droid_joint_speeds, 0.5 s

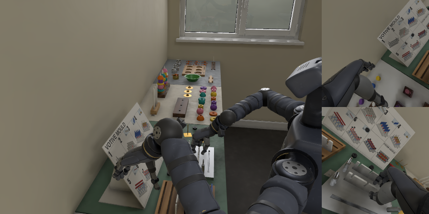R joints 80 51 -90 128 43 -69 67, 490 -128 63, 8 1 -100, 95 30 8, 11, tips 15 28 125, 16 65 126, 6 44 72, -10 40 66, -22 39 58. L joints 95 85 -62 116 86 -88 30, 450 399 277, 0 0 -100, -100 0 0, 96, tips 15 12 123, 21 -106 124, 4 -106 125, -13 -107 122, -28 -104 102. Torso joints 601. Base. Camera 42 937 813, 48 -78 -41, -85 -52 -1

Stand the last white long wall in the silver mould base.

[0.16, -0.07, 0.10, 0.01, 0.24, -0.13, -0.03, 0.94, 0.000, 0.009, -0.001, 0.000, -0.009, 0.000, 0.000, 0.000, 0.005, -0.002, 0.000, 0.002, 0.000, 0.000, 0.003, -0.01, 0.00, 0.00, 0.00, 0.00, 0.01, 0.00, 0.00, 0.000, 0.000, 0.000, 0.000, 0.000, 0.000, 0.000, 0.000, 0.000, 0.000, 0.000, 0.000, 0.000, 0.000, 0.000, 0.003, 0.000, 0.000, 0.000]
